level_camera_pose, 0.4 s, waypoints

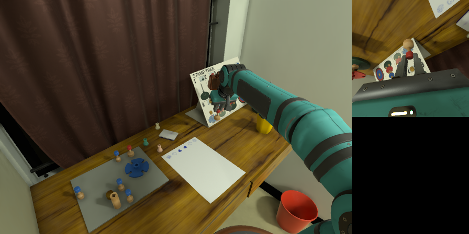R 183 468 751, -9 90 43, -98 0 -20, 17. Camera 617, -2 56 83, 100 4 0
R546617438491590543402500480017

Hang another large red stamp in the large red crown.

R584615458501590543400500502000
